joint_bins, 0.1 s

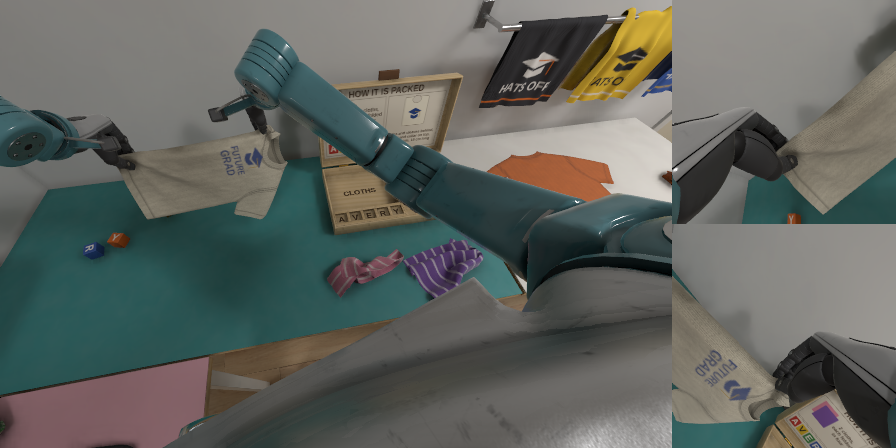R joints 59 12 -41 90 13 -89 41, 615 -100 1086, 17 0 -99, 98 -3 17, 0, tips 12 45 122, 22 55 125, 5 57 126. L joints 85 36 -82 87 48 -59 51, 639 169 1078, 17 -2 -98, -97 14 -17, 1, tips 18 -40 123, 20 -57 125, 4 -55 124. Torso joints 381. Base. Head -26 56. Camera 109 -32 1425, 50 -25 -83, -44 -90 0

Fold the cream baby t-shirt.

128 128 128 128 125 125 132 0 128 128 128 128 128 128 128 128 128 129 122 129 115 135 134 114 0 128 128 128 128 128 128 128 128 128 128 128 128 128 128 128
